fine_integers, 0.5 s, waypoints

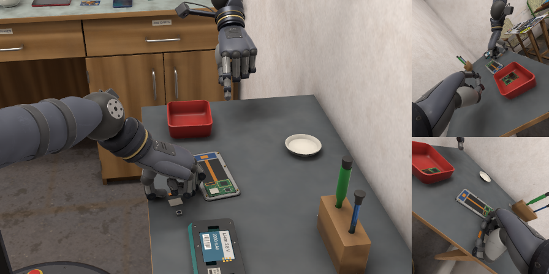R 401 -145 876, 3 1 -100, 95 30 3, 14, tips 17 26 107, 17 67 108, 6 43 75, -10 40 66, -21 39 59. L 488 131 939, 6 -34 -94, -17 92 -34, 0, tips 32 -78 94, 29 -110 121, 5 -41 64, -10 -38 59, -22 -37 55. Base. Camera 509 -868 1489, -6 83 -56, 100 7 -1
40116,-14509,87621,18459,25222,342,1388,1679,2637,10668,1745,6709,10786,647,4341,7461,-1015,4002,6561,-2107,3911,5923,48849,13150,93910,-2758,30503,-5371,0,3245,-7800,9440,2903,-11002,12142,524,-4051,6382,-984,-3767,5885,-2213,-3735,5487,0,0,0

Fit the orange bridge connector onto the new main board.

40132,-14536,87471,18436,25198,373,320,1765,3246,10661,1857,5703,10795,622,4333,7510,-1023,4011,6596,-2144,3918,6007,48873,13106,93968,-2765,30469,-5401,0,3238,-7789,9449,2897,-10999,12144,521,-4053,6375,-988,-3774,5959,-2152,-3646,5535,22,-7,-2
